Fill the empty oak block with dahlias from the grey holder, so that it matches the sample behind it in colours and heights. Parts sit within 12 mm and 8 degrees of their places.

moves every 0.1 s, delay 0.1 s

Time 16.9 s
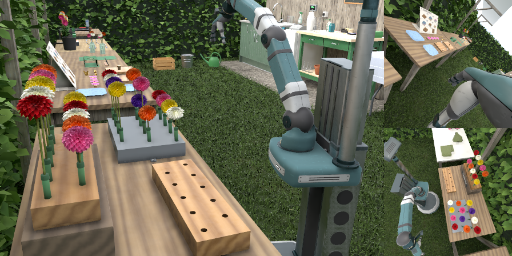C520 R532556726500600500458500591096t515488623i521606624m504606625e580543629

hold
Rm500498500
Ri498500500m500481499
Ri496500500m500456485
Ri495500500m501444462
Rm502458456
Ri498500500m502481468
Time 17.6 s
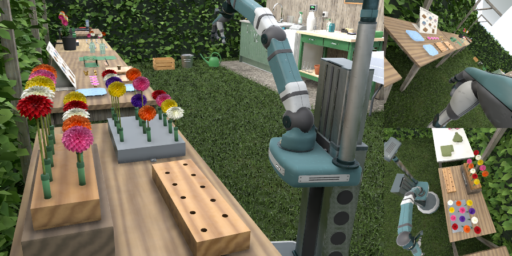C520 R532556726500600500458500591076t515488623i517605624m505553600e580543629

Rm501496486
Rm501499493
Rt500501500i499499500m500500495
R499501499t500511501i499489501
R497503497t500514501
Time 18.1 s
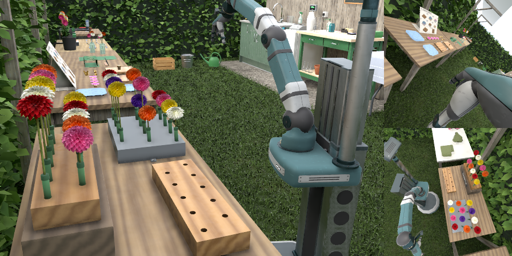C520 R532556726500600500458500591070t515489623i515604624m506544575e580543629

R495504495500499500500t500515501i500486501
R494505493500499501500t500513500i500487500
R491508491500500502500t500513500i500487500
R488510488501501504500t500513500i500488500
R486512486501502506500t500512500i500488500
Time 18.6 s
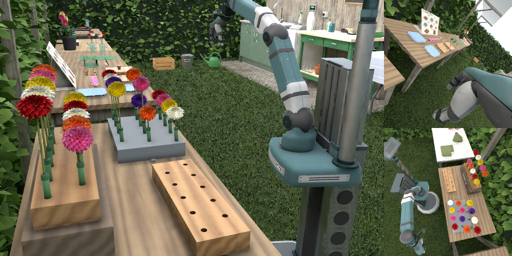C520 R528559723498600500457499590037t515511624i515582625m506544574e581541625

R486513484501503507500t500510500i500493500
R485514484500505509500t500503500i500495500
R484514483500507511500t500502500i500497500
R483515482500508513500t500499500i500499500
R483516481500509514500t500509498i501490498m500500499
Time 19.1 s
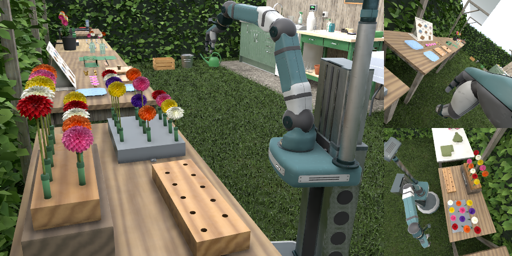C520 R519567715482598503467491594022t515521624i515572625m506544574e585535613

R484516482500509516500t500501500i500499500m500500501
R484516482499509517500t501509498i501491498m500500499
R484517482498509518500t500498501i500503501m500500501
R484517482498509518500
R484517482497508519500i499505501
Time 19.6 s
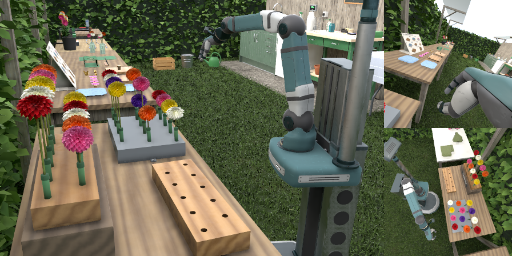C520 R510576705454588507488485598015t516526624i516567625m506543574e590531601

R484516481497508519500
R483517482496507519500
R483517482496505518500
R483518482496504516500
R483518482496503516500
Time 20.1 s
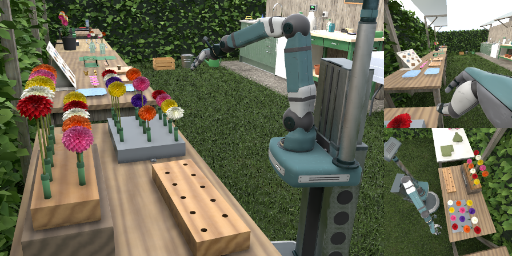C520 R500584696427568510505490599019t515523625i515571625m506543574e593530596

R483516483496502514500
R484515484497500511500
R484515485497499508500
R485514486497499507500
R487512488498499506500
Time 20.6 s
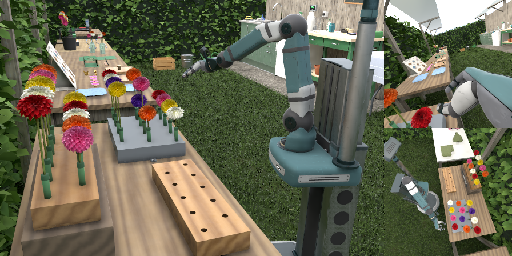C520 R491592687414551508508498600019t515523625i515571625m506543574e590530597

R491508491499499503500
R493506493499498501500
R494505494
R496503496
R498501498
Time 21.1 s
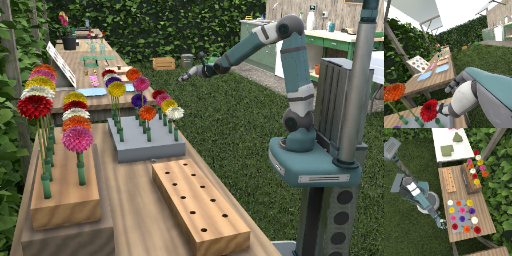C520 R486596683412547505506500600019t515523625i515571625m506543574e588531598

hold
hold
hold
B495500500
B483500500
B468500500
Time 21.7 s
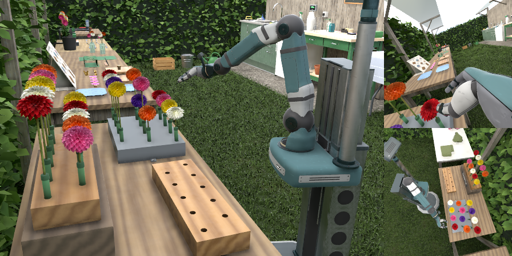C520 R486596683412547505505500600019t515523625i515571625m506543574e588531598

B455500500
B447500500
B444500500
B448500500
B457500500
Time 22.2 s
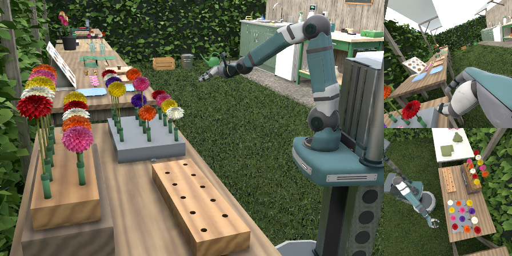C520 R514596685412547505506500600019t515523625i515571625m506543574e612531600

B470500500
B486500500
hold
hold
hold
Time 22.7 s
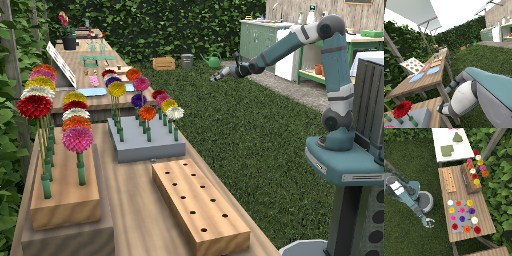C520 R524596685412547505505500600019t515523625i515571625m506543574e626531601

hold
hold
R495504498500499500500
R490509496500498500500
R480518492500496500500
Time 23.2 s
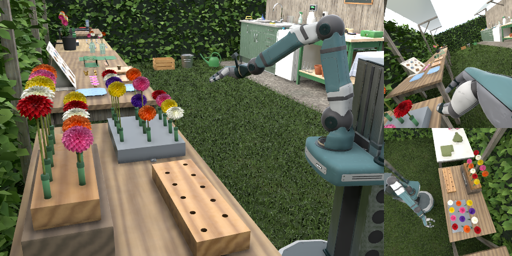C520 R523597685412547504505500600019t515523625i515571625m506543574e625531601

R471526488500495500500
R464531485500494500500
R461533484500493500500
R460533483500493500500
R459534483500493500500
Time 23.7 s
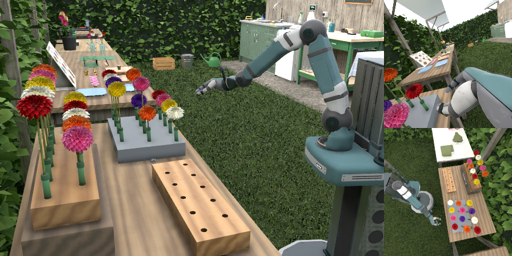C520 R505612678412548494494500600019t515523625i515571625m506543574e612536609

R459533483500494501500
R459532483500494501500
R459531483500494500500
R459530484500494500500
R463524486500495500500
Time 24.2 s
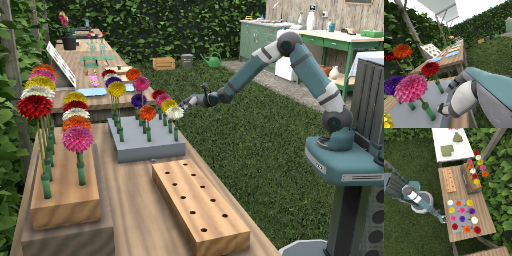C520 R483630669413547484482500598019t515523625i515571625m506543574e593547616

R469517489500496500500
R478509493
R486504496500499501500
R493501498
R497499499500500500500
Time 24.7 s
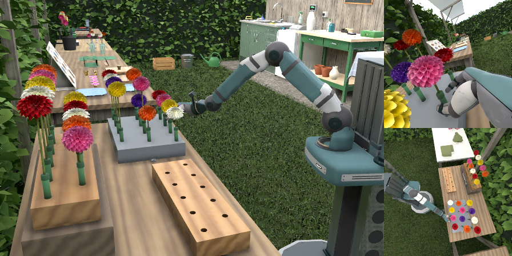C520 R470637664414547479477500597019t515523625i515571625m506543574e582557617

R500499500
hold
hold
R500500500
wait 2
R500501499t500504499i500497499
R500502498t501508499i501493499m500500497
Rt500506500i500496500m500500499
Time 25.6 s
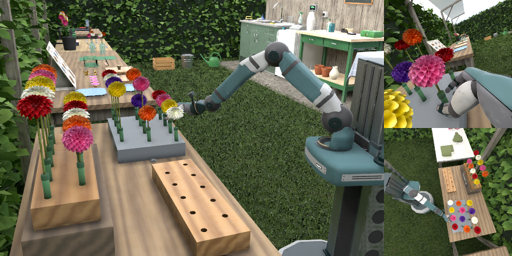C520 R469637664414547479476500597016t515525624i515569625m506543574e582557617

R500500499500500500500i500498501m500500501
Rt499502501i499498501m500500502
Rt500503500i500496500
Rt500504500i500494500
Rt500505500i501494500
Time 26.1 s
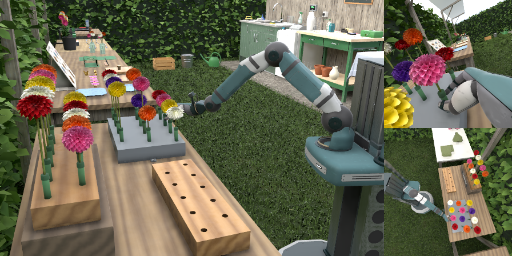C520 R469637664414547479476500597007t515531625i515564626m506543574e582557617

Rt500502500i501495500
Rt500499500i500496500
Rt500505498i500495498m500500499
Rt501509497i501492497m500500497
Rt501512497i501492497
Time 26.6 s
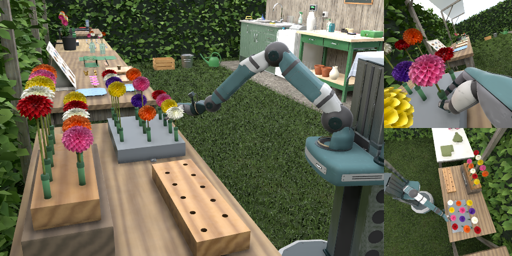C520 R469637664414547479476500597004t515532625i516559626m506543574e582557617

Rm500500497
R500495500t501510497m500500497
R500489499m500500497
R501479498m500500497
R502472498
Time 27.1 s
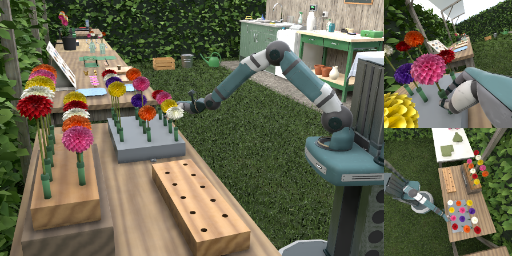C520 R469634663414547479476500597002t515534624i516559625m506544569e583556617

R502467499t501508498i502491497m500500497
R503466499
R511468496
R521471493m500500497
R531473486
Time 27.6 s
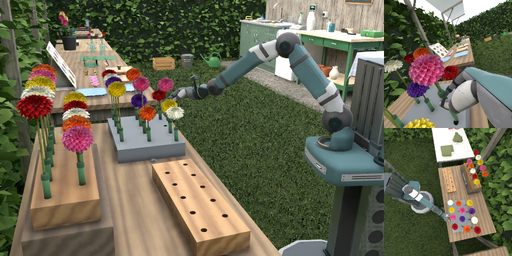C520 R473617662414547479476500597002t515535624i517559625m507544566e591547613

R538475479
R539478470500498500500m500501498
R537483463500497500500
R531488456500495499500
R524491451500493499500
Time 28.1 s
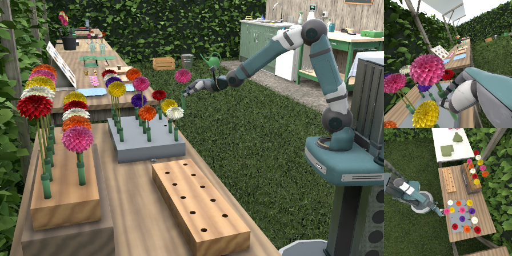C520 R493605647415547477474500597002t515535624i517559625m507545563e611535602

R518495447500492500500
R514498445500491500500
R510499444500490500500
R508500443500489499500
R507501442500488499500
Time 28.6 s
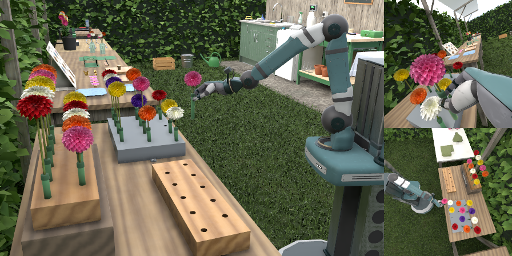C520 R501603622419547466461500592002t515535624i517558625m507545562e625530593

R506501441499488500500
R506501441499488500500
R506500442500488500500
R508500442500487500500
R508499442500487500500
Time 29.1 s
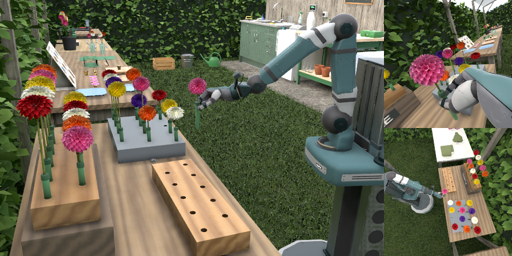C520 R506603589429547448441500581002t515535624i517558625m507545562e632529590

R509499441499487500500
R509499442499487500500
R509498442500487500500
R509497442500487499500
R508497441500487499500
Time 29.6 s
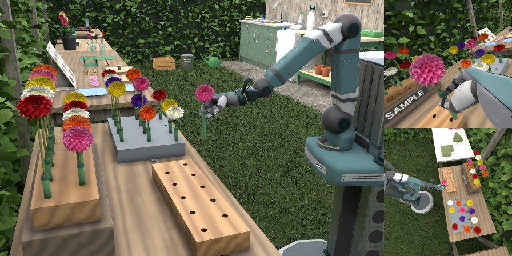C520 R510602562441547434425500567002t515535624i517558625m507545562e635529588

R508498441499487500500t502508498i500493498
R508499441499487500500
R507500441500487500500
R507503441500488500500
R507506441499488500500
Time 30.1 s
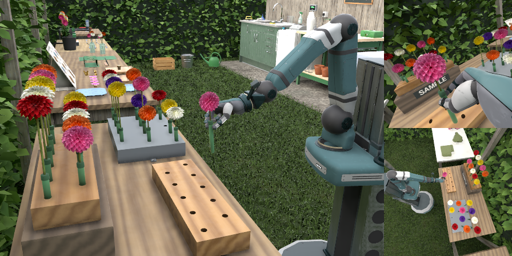C520 R515601532458547423412500548001t516535624i516559625m507545562e631529586

R507509441499489500500
R507512442500489500500
R507516443500489500500
R507518444499490500500
R507521446499491500500
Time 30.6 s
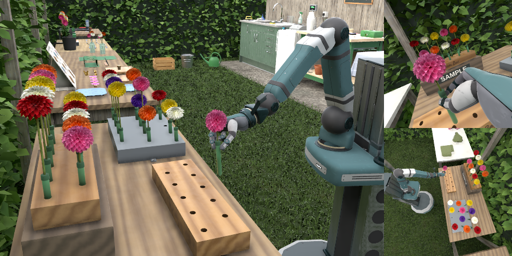C520 R518607502474547416404500530001t516535624i516559625m507545562e620532577

R506522449500492500500
R506522457500493500500
R505520466500495500500
R503516478499497500500
R502511488499498501500
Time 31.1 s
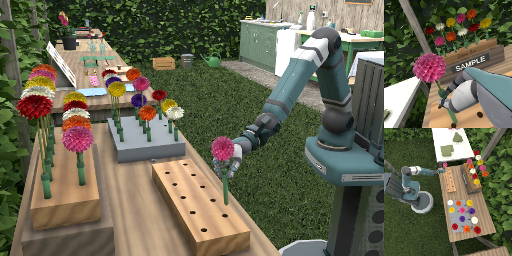C520 R521618478486547413401501516001t516535624i516559625m507545562e609538564

R501505496
R501502499
hold
hold
hold
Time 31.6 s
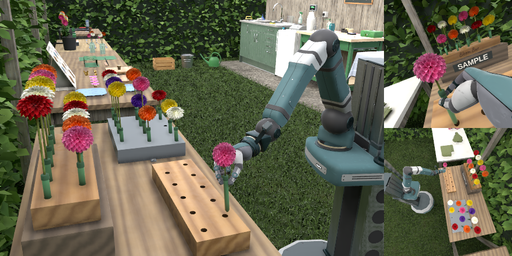C520 R522621475487547412401500515001t516535624i516559625m507545562e607540561

R499502500
R497505500t500507497i502491497
R496506499
R497506499
R499508500
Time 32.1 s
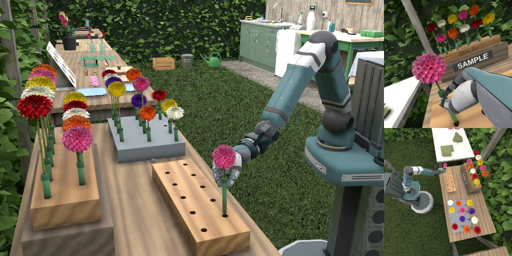C520 R521623475487547413401500515002t516535624i516558625m507545562e605541560

R500511501
R501515501
R503519501
R504521501
R504521501
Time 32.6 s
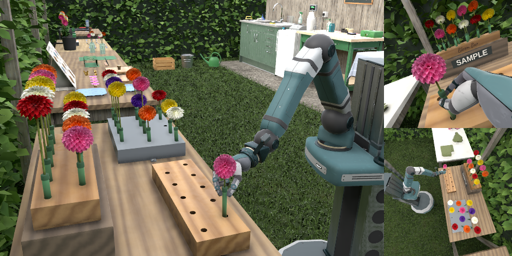C520 R521631475487547412401500515002t516535624i517558625m507545562e602544558

R503517500
R502511500
R501505500
hold
hold
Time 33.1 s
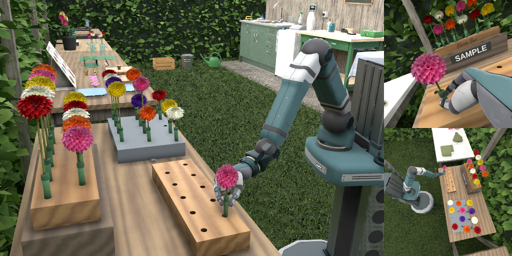C520 R523637475487546412401500514002t516535624i517558625m507545562e599547555

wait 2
Rt500504499i500496499
Rt500499500i500499500
Rt500498500i500502500
Rt500496500i500504500
Rt500494500i500507500m500500502
Rt500494500i499507500m500497504
Rm500500507
Rt500498501i499502500m500500506
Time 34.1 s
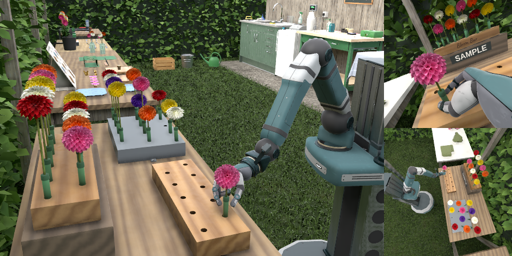C520 R523637475487547412401500514011t515529624i516565625m507544564e599547555

R500499503t500496501i500503500m500500506
R501499508500501500500i500503500m500500502
R502498517500502500500m500500502
R502496528500504500500m500500502
R499495538500505500500t500499500
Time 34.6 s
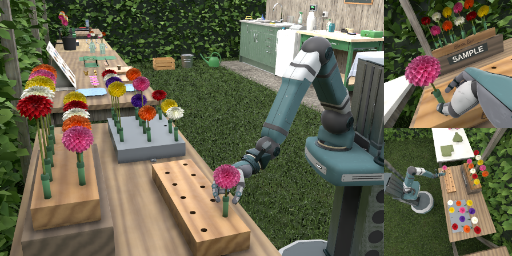C520 R523637480485547413401500517018t515524625i516570625m507544572e600545556

R497496546500507500500m500500502
R495497551500509499500
R493497553500509500500
R492498553501510500500
R491498553500510500500
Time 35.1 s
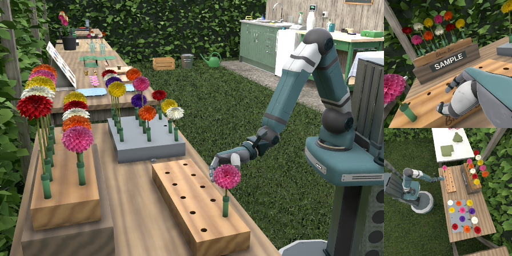C520 R521635506472547416405500531019t515523625i516570625m507543574e604540567

R491498553500511500500
R492498553500511500500
R492498554500511500500
R491499554501512500500
R490499554501512500500
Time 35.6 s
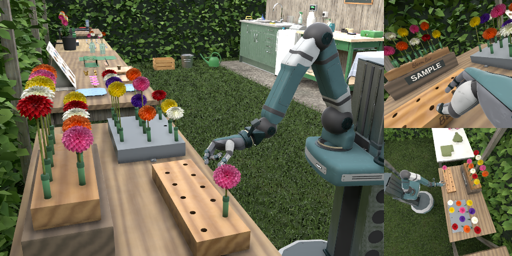C520 R517634535456546423413500549019t515523625i516570625m507543574e606536577

R490499554500512500500
R491499554500512500500
R491499554500512500500
R491499555500512500500
R492499555500512500500
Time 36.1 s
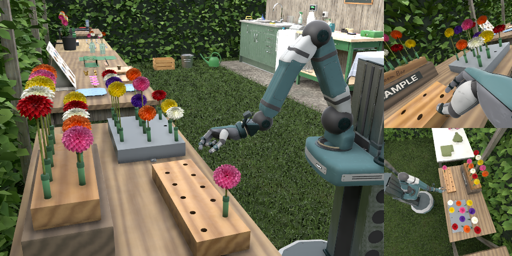C520 R512633563441547434426500567019t515523625i516570625m507543574e608535584

R493499555501512500500
R494500555501512500500
R493500555500512500500
R490500554500512500500
R484502553500511500500
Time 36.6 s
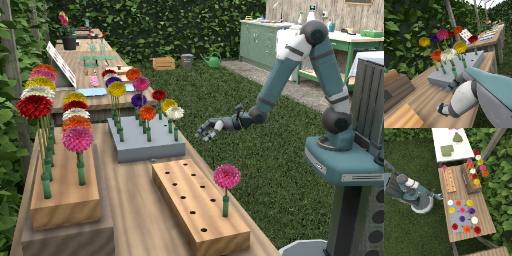C520 R508633592428547449442500582019t515523625i516570625m507543574e608535591

R478504550500510500500
R471505546500508500500
R466505540501506500500
R466506529501504500500
R470505516
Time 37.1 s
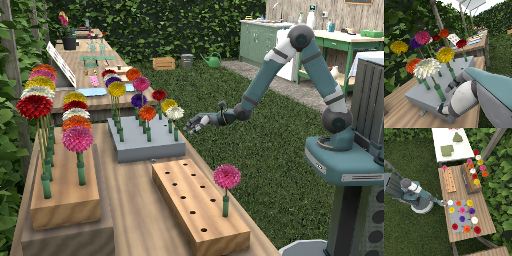C520 R494635615421547460455500589019t515523625i516570625m507543574e598539598

R477504505500500500500
R484503499
R490502498500499500500
hold
R499499500
